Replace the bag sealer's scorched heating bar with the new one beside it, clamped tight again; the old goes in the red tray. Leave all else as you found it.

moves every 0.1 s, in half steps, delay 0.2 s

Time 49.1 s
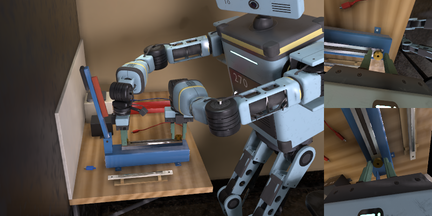C526 R462682543501600499481500402033e494617613 L516683549499600499598500482033e546621479

R500500500502572499500 L501500502500572500500
R500498500500530500467 L500500500500530500467
R500500500500468500500 L500500500500468500500
R500500500498416501500 L500498500500416500500
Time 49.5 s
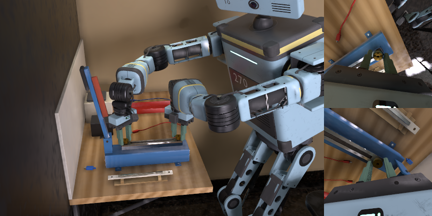C526 R462682543501600499434500425033e494618613 L516683549499600499575500434026e545619479

R500500500498392501500 L500498500502392499500
R500500500500390500500 L500498500502388499500
R500500500500390500500 L500498500500388500500
R500500500498388501500 L500498500500388500500
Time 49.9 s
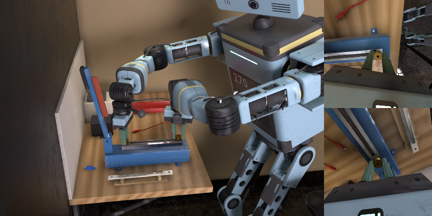C526 R462682543501600499499499400024e494617613 L516683549499600500600501500024e546622479

R501500502498388501500 L500498500500390500500
R501500502498394501500 L500500500500396500500
R501500502500426500500 L500500500502426499500
R499500503500470500510 L500500500500470500510
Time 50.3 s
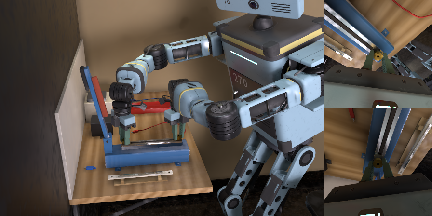C526 R462682543501600499572499431024e494617613 L516683549499600499569501572024e547626479

R499500503500532500509 L500500500500532500509
R501500502500584500500 L500500500500584500500
R500500500500608500500 L500500500500606500500
R500500500502612499500 L502500499500612500500
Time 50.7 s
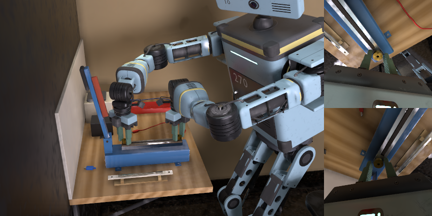C526 R462682543501600499560499420033e494617613 L516683549499600499579501561033e547625479

R500500500502612499500 L502500499499612498500
R502500499500612500500 L500498500499612498500
R500500500500612500500e498498501 L501500502500612500500
R500500500500604500500 L500500500500604500500
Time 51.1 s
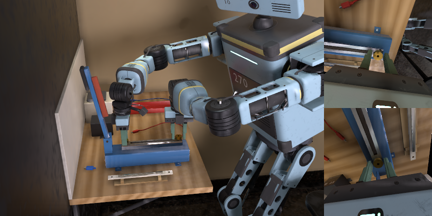C526 R462682543501600500491500400033e494618613 L516683549500600499600500492033e546622479

R499500498500572500500 L500500500500572500500
R500500500500530500467 L498498501500530500467
R500500500500468500500 L500500500500468500500
R500500500500416500500 L500500500500416500500
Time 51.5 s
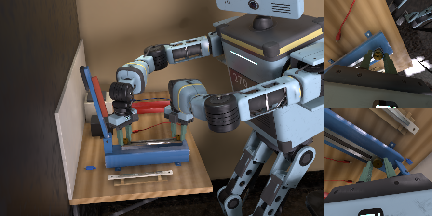C526 R462682543501600499434500425033e494618613 L516683549500600499575500434025e545619479

R500500500500392500500 L500500500502392499500
R500500500498388501500 L500500500502388499500
R500500500498388501500 L500500500500388500500
R500500500500388500500 L500500500500388500500
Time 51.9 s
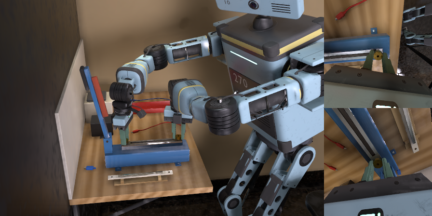C526 R462682543501600500488500401024e494617613 L516683549500600499599500489024e546621479

R498500501498388501500 L500500500500390500500
R498500501498396501500 L500500500500396500500
R499500503500428500500 L500500500500426500500
R499500503500470500510 L500500500500470500510
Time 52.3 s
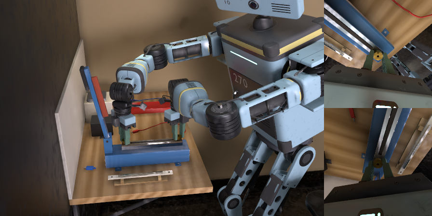C526 R462682543501600499572499431024e494616613 L516683549500600499569501572024e547626479

R499500503500532500509 L500500500500532500509
R498500501500584500500 L500500500500584500500
R500500500500608500500 L500500500500608500500
R500500500500612500500 L500500500500612500500
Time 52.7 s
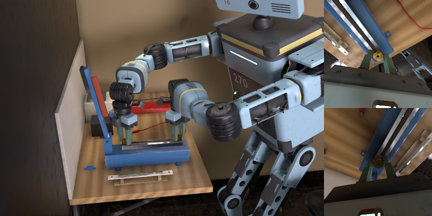C526 R462682543501600499560499420033e494616613 L516683549499600499579501561033e547625479

R500500500502610499500 L500500500500610500500
R500500500501610497500 L501500502500610500500
R502500499500612500500 L500500500500612500500
R500500500500606500500 L500500500500606500500
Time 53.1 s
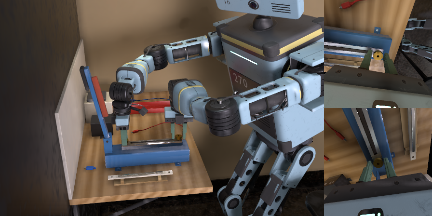C526 R462682543502600499481500402033e494618613 L516683549500600499598500482033e546621479

R500500500500574500500 L500500500500574500500
R500500500500530500467 L500500500500530500467
R500498500500468500500 L500500500500468500500
R500500500500416500500 L500500500500416500500
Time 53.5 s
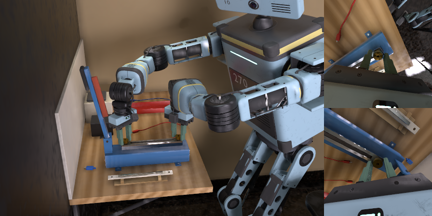C526 R462682543501600499434500425027e494618613 L516683549500600499575500434025e545619479

R500500500498392501500 L500500500500392500500
R500500500498388501500 L500500500500388500500
R500500500500388500500 L500500500500388500500
R500500500500388500500 L500500500500388500500
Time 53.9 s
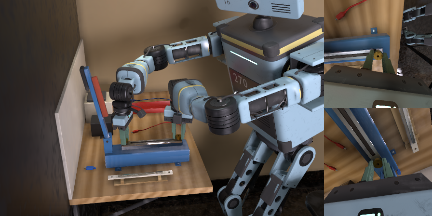C526 R462682543501600499499499400024e494618613 L516683549500600499600500499024e546622479

R501500502498388501500 L500500500502388499500
R501500502498396501500 L500500500502396499500
R499500503500426500500 L500500500500426500500
R499500503500470500510 L500500500500470500510
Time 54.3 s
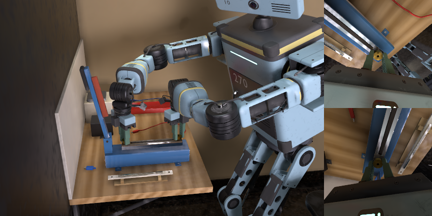C526 R462682543501600499572499431024e494617613 L516683549500600499569501572024e547626479

R499500503500532500509 L500500500500532500509
R499500503502584499500 L500500500500584500500
R500500500502608499500 L501500502500608500500
R502500499500612500500 L501500502500612500500
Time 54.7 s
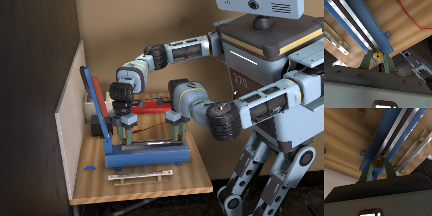C526 R462682543501600499560499420033e494617613 L516683549499600499580501560033e547625479

R502500499500610500500e501498502 L500500500500610500500
R500500500500612500500 L500500500500612500500
R499500498500612500500 L500500500500610500500
R500502500502604499500 L500500500500604500500
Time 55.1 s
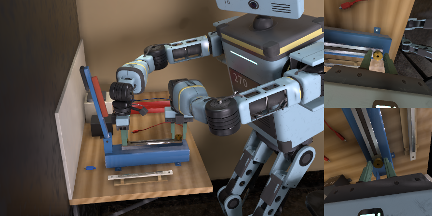C526 R462681543501600499481499402033e494617613 L516683549499600499598500481033e546620479

R500500500502572499500 L500500500500574500500
R500498500500530500467 L500498500500530500467
R500500500498468501500 L500500500500468500500
R500500500498416501500 L500500500500416500500
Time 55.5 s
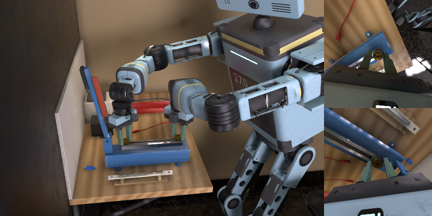C526 R462682543501600500434501425029e494618613 L516683549500600499575500434033e545618479

R500500500500392500500 L500500500500392500500
R500500500500388500500 L500500500500388500500
R500500500498390501500 L500500500500390500500
R500500500498388501500 L499500498500388500500
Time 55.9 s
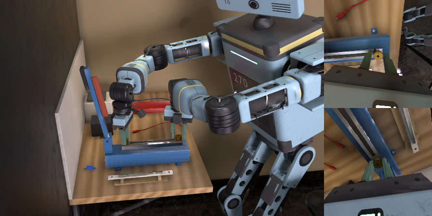C526 R462682543501600500489500401024e494617613 L516683549499600499599500490033e546620479

R500500500497388499500 L500500500500388500500e507528501
R499498503499396498500 L500500500500396500500
R499496503500428500500 L500496500500428500500
R498494501500462500500 L500494500500462500500
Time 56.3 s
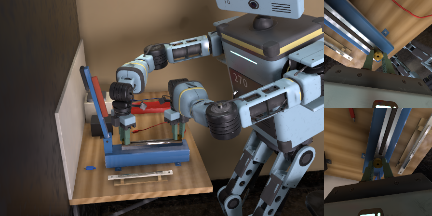C526 R462682543501600499566498425024e494616613 L516683549500600499575501566024e547625479

hold
hold
R501498502501500502500 L500492500500500500500
hold
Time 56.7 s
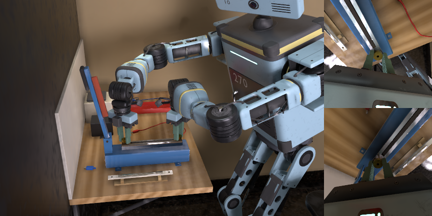C526 R462681543502600499583498444024e494616613 L516683549500600499555501583024e547628479

hold
L500492500500546500510
L500492500500592500509
L500494500500610500500
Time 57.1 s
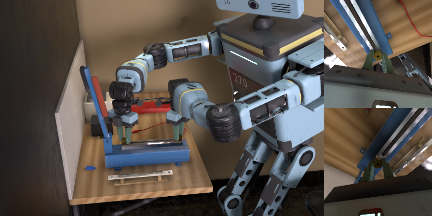C526 R462681543501600499583499444024e494616613 L516683549500600499566501575025e547627479

L503502501500612500500
L502502499500612500500
L502500499500612500500
L500502500500612500500
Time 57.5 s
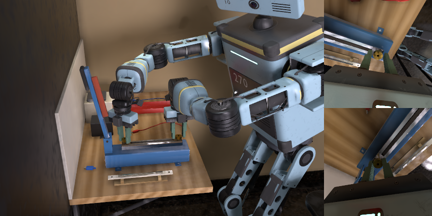C526 R462681543501600499583499444024e494616613 L516682549499600499599501513033e546623479

L500502500500606500500
L501504502500572500500
L500506500500528500467
L500504500500468500500
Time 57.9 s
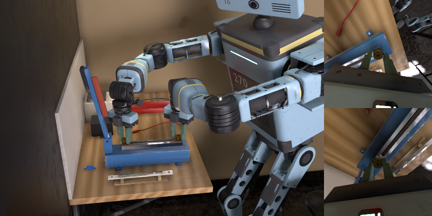C526 R462681543501600499583499444024e494616613 L516682549500600500577500436033e545619478

L500500500500416500500
L500500500499392498500
L500500500499388498500
L500500500500388500500
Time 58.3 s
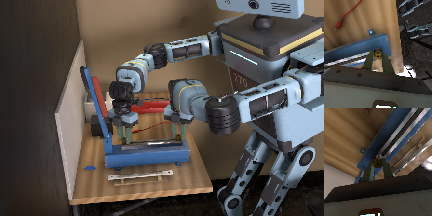C526 R462681543501600499583498444024e494616613 L516683549499600500595500469024e546620478

L500500500500388500500
L500500500500388500500
L500500500500396500500
L500498500500428500500
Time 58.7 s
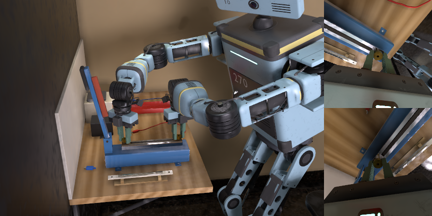C526 R462681543501600499583498444024e494616613 L516683549499600499581501559024e547625479

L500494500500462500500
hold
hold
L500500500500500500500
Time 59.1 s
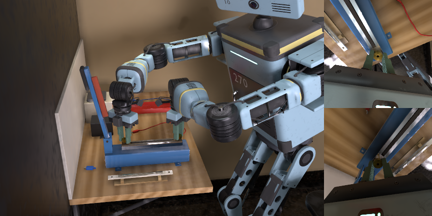C526 R462681543501600499583499444024e494616613 L516682549499600499555501583024e547627479

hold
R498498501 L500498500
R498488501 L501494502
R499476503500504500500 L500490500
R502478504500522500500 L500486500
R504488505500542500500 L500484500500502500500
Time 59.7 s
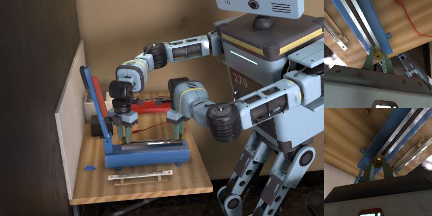C526 R462679543501600499583499444024e494615613 L516681549500600499555501583024e547627479

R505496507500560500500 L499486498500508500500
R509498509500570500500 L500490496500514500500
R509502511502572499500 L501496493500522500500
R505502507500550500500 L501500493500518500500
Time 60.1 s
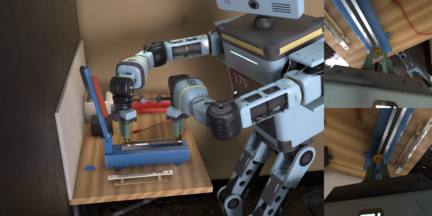C526 R463677545501600499553499415000e493614616 L516678549499600499560501580021e547625478

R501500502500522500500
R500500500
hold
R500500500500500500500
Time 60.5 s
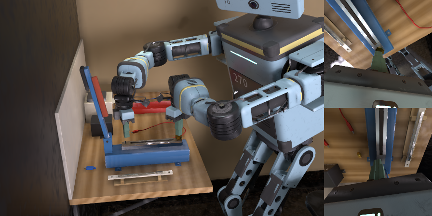C526 R464677546501600499531499405000e493615617 L516678548499600499566501575000e547624477

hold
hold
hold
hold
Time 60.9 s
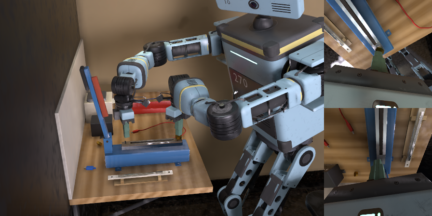C526 R464677546501600499531499405000e493615617 L516678548499600499566501575000e547624477

R501498506498512501540 L500500500500514500540
R500498515496528502540 L500500500500530500540
R500496524496546500538 L499500503500550500540
R499496533494562501525 L500502504500568500529
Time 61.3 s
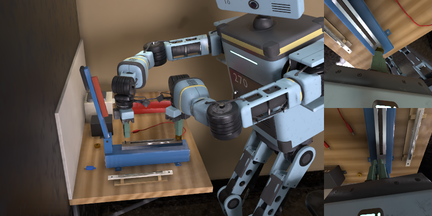C526 R464677546501600498525498403012e493615618 L516678548499600499571501570006e547624477

R497496534492568501500 L500502504500576500500
R496496535492570501500 L502502504500576500500
R493498534491572500500 L501500502500576500500
R490502533489572500500 L499502503500576500500
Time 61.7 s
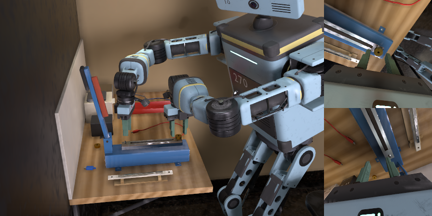C526 R463676554498600493474493404044e493615630 L516678549500600499598500520042e546621478

R490504531489570500500 L499504503500576500500
R487504530489570500500 L499506503500576500500
R485506531487572501500 L501512502500572500500
R482508530487572499500 L501518502500564500497
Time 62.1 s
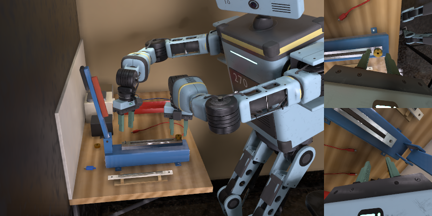C526 R461676561492599488428486432044e495617639 L516679549500600500593500464042e545619478

R480508529485570500500e510504537 L500516500500548500500
R480508529484570498500 L498510501500530500500
R479510527484570498500 L500506500500514500500
R477512523481570497500 L500504500500504500461
